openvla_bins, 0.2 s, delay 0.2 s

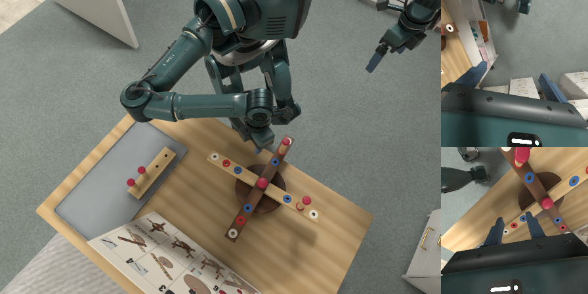R 98 -12 862, 3 42 91, 49 79 -37, 46. L 470 -253 817, 2 40 91, 83 -52 21, 110. Base. Camera 965, -2 -40 -91

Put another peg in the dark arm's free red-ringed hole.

92 135 130 128 126 126 108 128 128 128 128 128 128 255 128 128 128
